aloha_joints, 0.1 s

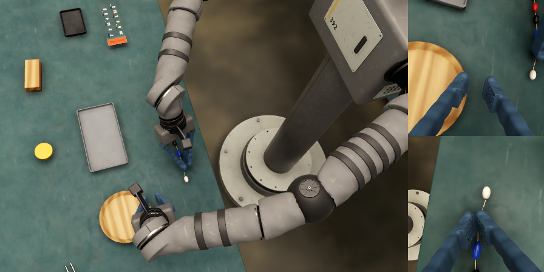R joints 73 10 -89 71 -106 75 -71, 549 105 20, -11 43 -89, 97 25 1, 0. L joints 84 24 -109 37 -68 91 -113, 672 193 49, -13 -53 -84, -99 2 14, 20. Camera 752 478 1203, -22 -34 -92, -94 33 10
[1.466, 0.416, -1.907, 0.648, -1.194, 1.588, -1.971, 0.16, 1.282, 0.182, -1.553, 1.235, -1.854, 1.317, -1.233, 0.00]

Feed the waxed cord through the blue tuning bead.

[1.466, 0.416, -1.907, 0.648, -1.194, 1.588, -1.971, 0.16, 1.281, 0.169, -1.554, 1.220, -1.853, 1.317, -1.234, 0.00]
